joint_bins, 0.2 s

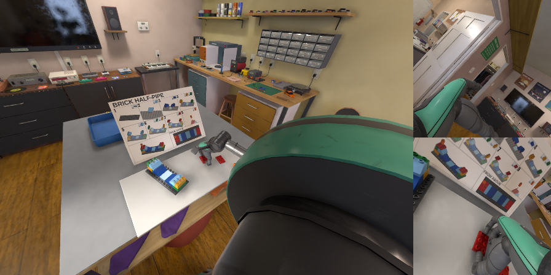R joints -21 41 19 110 29 -61 27, 393 -473 8, -1 0 -100, 91 -41 -1, 26, tips 16 18 107, 17 75 108, 6 44 69, -10 40 62, -21 39 55. L joints -24 12 80 143 95 -53 50, 281 449 426, 84 -54 -2, -53 -82 -22, 96, tips 15 12 123, 21 -106 124, 4 -106 125, -13 -107 122, -28 -104 102. Torso joints 325. Base. Head -51 36. Camera 77 -68 554, 48 -63 -62, -78 -63 4

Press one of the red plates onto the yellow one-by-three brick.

126 129 131 132 131 126 127 30 128 129 127 128 128 128 128 128 126 128 128 127 128 128 127 128 128 128 128 128 128 128 255 128 128 128 128 128 128 128 128 128 128 128 128 128 128 128 128 128 128 128 128 128
